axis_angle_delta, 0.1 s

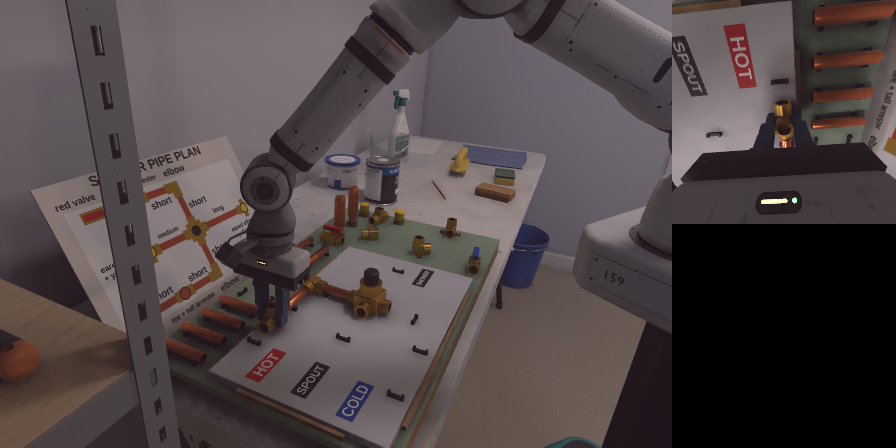R 583 -331 72, 0 0 -100, 52 -86 0, 23. Base. Camera 832 246 509, -49 -77 -40, -85 52 3

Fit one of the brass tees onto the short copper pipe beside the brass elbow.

position: -0.2 -0.2 -0.1; rotation: -0.21 0.95 -0.23 0.1; gripper: 0.1
base: 0.0 0.0 0.0
